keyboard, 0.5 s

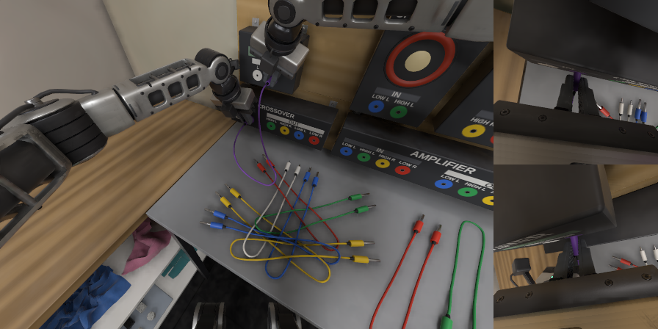R 61 225 491, -4 85 53, 82 33 -46, 10. L 0 354 498, 35 88 32, 86 -17 -48, 10. Base. Head 0 49. Camera 1245, 0 75 66, 100 0 0

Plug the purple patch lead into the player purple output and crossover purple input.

R> a2 s4 x10 L> d1 s1 x10
